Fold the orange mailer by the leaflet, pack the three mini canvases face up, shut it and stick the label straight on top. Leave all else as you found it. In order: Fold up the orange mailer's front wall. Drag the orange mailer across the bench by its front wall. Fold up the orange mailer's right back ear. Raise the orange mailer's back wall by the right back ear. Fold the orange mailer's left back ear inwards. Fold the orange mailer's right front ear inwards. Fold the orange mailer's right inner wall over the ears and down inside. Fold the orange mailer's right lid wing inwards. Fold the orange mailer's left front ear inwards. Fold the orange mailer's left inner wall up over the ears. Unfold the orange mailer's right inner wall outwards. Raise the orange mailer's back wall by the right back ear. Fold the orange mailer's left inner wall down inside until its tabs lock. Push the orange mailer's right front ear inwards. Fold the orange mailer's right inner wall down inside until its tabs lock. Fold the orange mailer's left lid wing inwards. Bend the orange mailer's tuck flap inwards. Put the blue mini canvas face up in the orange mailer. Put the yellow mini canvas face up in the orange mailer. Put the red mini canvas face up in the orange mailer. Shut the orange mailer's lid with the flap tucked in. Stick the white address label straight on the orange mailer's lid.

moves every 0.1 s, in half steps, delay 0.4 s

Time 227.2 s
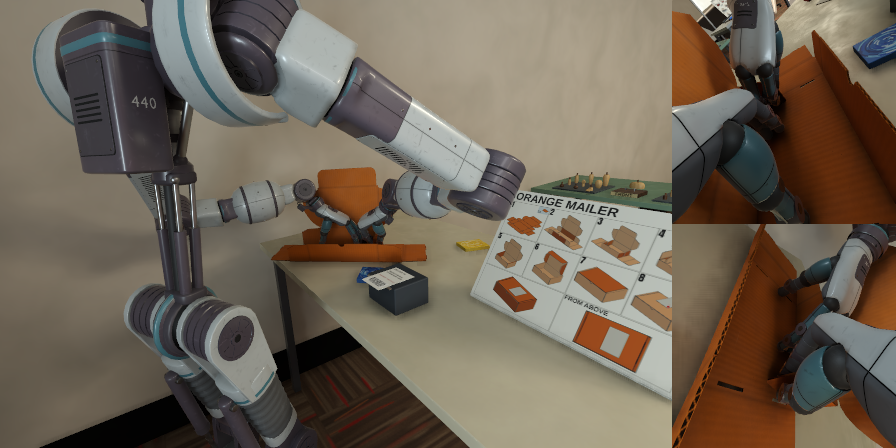C516 R528609550519593532414500551000t518548652i526565654m506565653e570533418 L494610558502600502400502504113t520510652i530376655m505377653e364559519

R506538501 L468436492494478494500t500489500i500510500m500511500
R506542501 L445454496492470491500t500490500i500510500m500510500
L426480503491466489500t500489500i500510500m500511500
R504544499 L415500508490466488500t500489500i500511500m500510500
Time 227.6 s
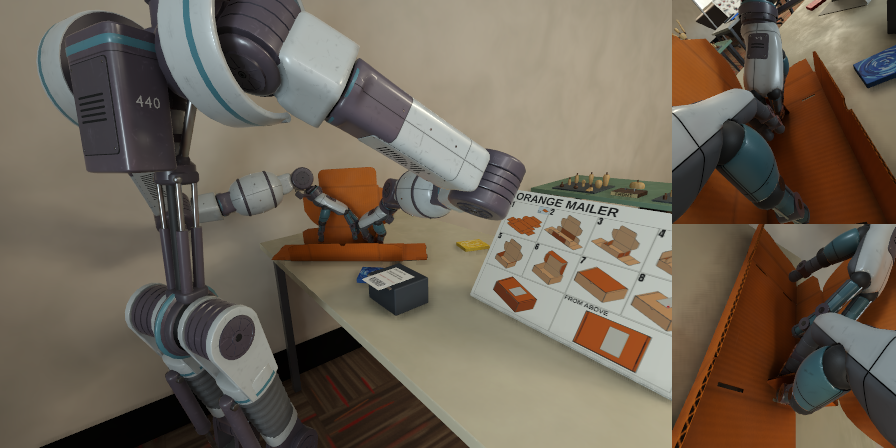C516 R529609551519593532414500551000t518548652i525565654m506565653e570533418 L493597556501600500400501502102t521504653i529381655m506382654e362557522

L412510512490466488500t500491500i500504500m500505500e402506438
L414512511490464488500t500497500i500504500m500504500
L416512510491464489500t500497500i500504500
L415510513491464489500t501492499i500507499m500504499
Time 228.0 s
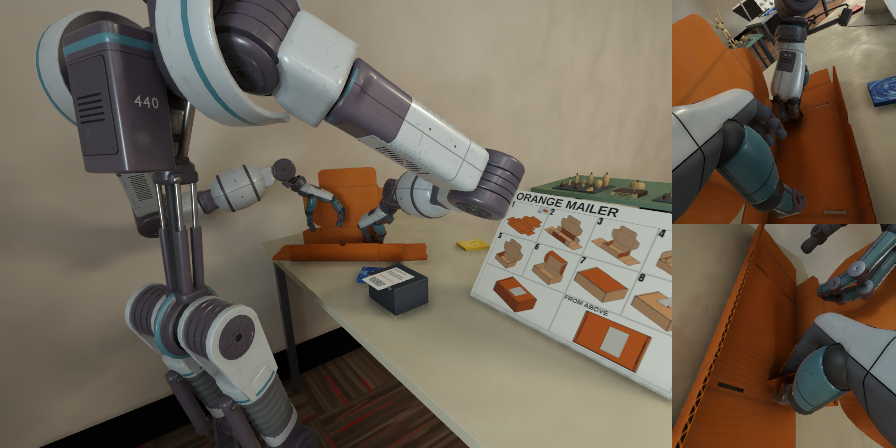C516 R529609552519593532414500551000t518548652i525565654m506565653e570533418 L481587554509600497402508481076t521491653i529393655m506395654e349556517

L415510513491464489500t500501500i501500500m500501500
L417512512492466488500t500498500i500502500m500501500
L421520518492466488500t500503500i500499500m500499500
L428530525491464489500m500499500
